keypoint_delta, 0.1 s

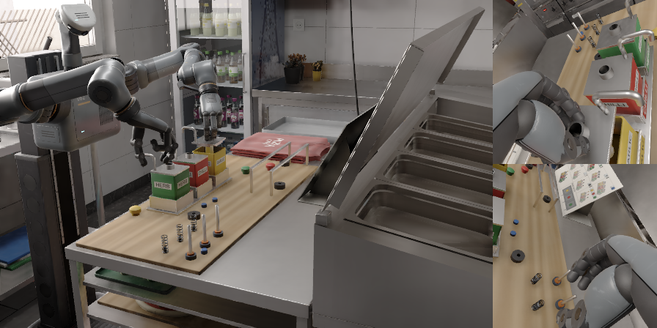R -236 405 1309, 1 100 0, 88 -1 48, 36, tips 17 20 123, 26 73 125, 6 73 125, -13 40 66. L -135 469 1774, -2 100 0, -26 0 97, 17, tips 17 -31 123, 25 -65 125, 6 -66 123, -14 -42 56. Base. Camera 649, -1 31 95, 100 2 0

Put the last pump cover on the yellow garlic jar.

R500500500496500498504500502t500499500i500500500m500500500r500500500 L501504501501500486493500515t502483495i499513496m500503498r500500500 B500500500
